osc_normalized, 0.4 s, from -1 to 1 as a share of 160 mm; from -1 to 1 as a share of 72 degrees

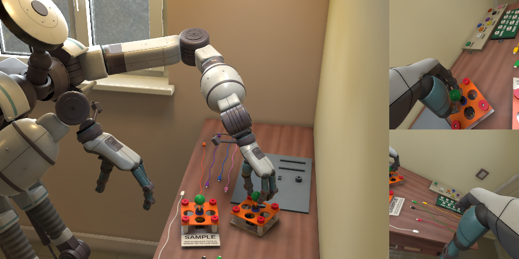R 618 -331 319, 0 0 -100, 100 0 0, 119, tips 21 -14 152, 30 130 154, 6 130 155. L 843 104 112, 0 1 -100, -94 35 1, 26, tips 21 -34 153, 34 -82 155, 9 -79 154. Base. Camera 1216 -1279 1059, -35 82 -45, 92 40 1

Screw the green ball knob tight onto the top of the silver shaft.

[0.000, 0.000, 0.000, 0.000, 0.000, 0.000, -1.00, 0.000, 0.000, 0.000, 0.000, 0.000, 0.000, 0.000, 0.000, 0.000, 0.002, -0.001, -0.005, 0.000, 0.000, -0.355, 0.81, 0.000, 0.003, 0.001, 0.002, 0.001, 0.001, 0.000, -0.007, 0.001, 0.000, 0.000, 0.000]
